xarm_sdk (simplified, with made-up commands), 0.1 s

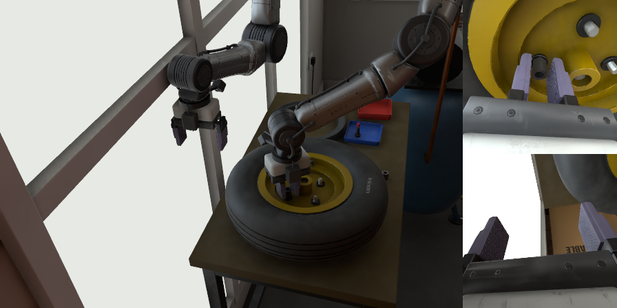R 420 -315 252, 0 0 -100, 0 100 0, 94. L 389 -119 111, 0 0 -100, -60 80 0, 24. Camera 1198 94 837, -74 -32 -59, -33 94 -10
right.set_servo_cartesian([419.7, -314.9, 251.6, 180.0, 0.0, 180.0])
right.set_gripper_position(850)
left.set_servo_cartesian([389.4, -118.8, 110.9, -179.9, 0.2, -143.4])
left.set_gripper_position(214)

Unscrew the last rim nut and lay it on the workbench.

right.set_servo_cartesian([420.0, -314.8, 251.7, 180.0, 0.0, 180.0])
left.set_servo_cartesian([391.5, -118.5, 111.0, -179.9, 0.1, -173.8])
